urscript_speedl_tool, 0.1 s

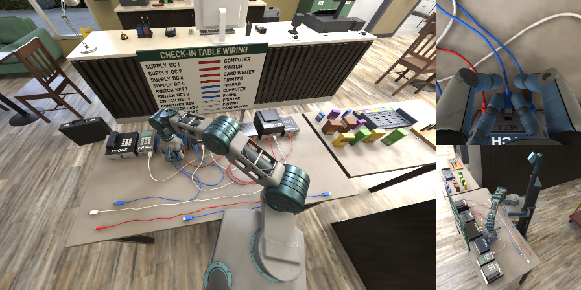R -228 680 416, 1 100 -5, -81 4 59, 26, tips 0 -25 158, 25 0 157, 0 20 159, -22 0 160. Base. Head 16 54. Camera 720, 0 81 59, 100 0 0

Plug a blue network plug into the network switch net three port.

speedl(in_tool([0.001, 0.007, -0.002, 0.00, 0.00, 0.00]), a=5)
rq_move(237)
set_thumb([0.000, 0.000, 0.000])
set_index([0.000, 0.000, 0.000])
set_middle([0.000, 0.000, 0.000])
set_ring([0.000, 0.000, 0.000])
set_base([0.000, 0.000, 0.00])
set_head([0.00, 0.00])
